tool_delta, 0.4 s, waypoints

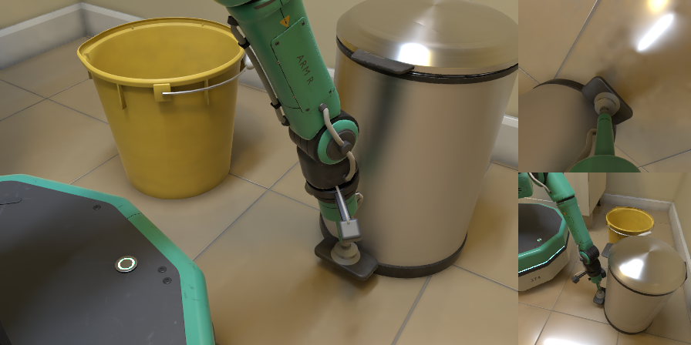R 140 591 570, 23 96 15, -95 25 -17, 40. Camera 616, 0 59 81, 100 0 0

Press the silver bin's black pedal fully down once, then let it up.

R505512524500500500500
